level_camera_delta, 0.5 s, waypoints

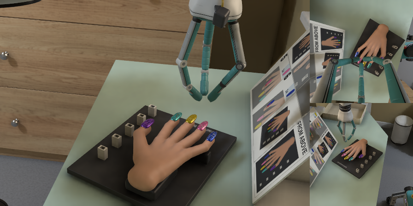R 106 356 637, 1 100 0, -85 0 53, 12, tips 0 -13 200, 11 6 199, -11 6 199. Camera 509, 2 51 86, 100 -4 0

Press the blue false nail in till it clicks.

R482469499500500501551t500472500i524514500m476514500
